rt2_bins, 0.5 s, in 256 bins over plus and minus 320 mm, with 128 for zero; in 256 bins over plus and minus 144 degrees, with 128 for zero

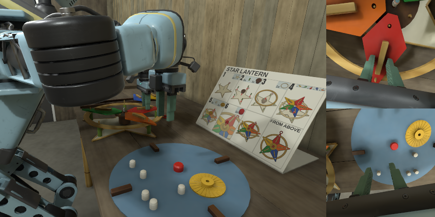R 427 -335 155, 0 -1 -100, 21 -98 1, 38. L 485 24 71, 1 0 -100, -10 100 0, 26. Base. Camera 214 -819 338, 37 88 -30, 92 -38 3

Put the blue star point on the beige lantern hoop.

0 128 128 128 128 128 128 167 129 130 135 128 128 127 191 128 128 128
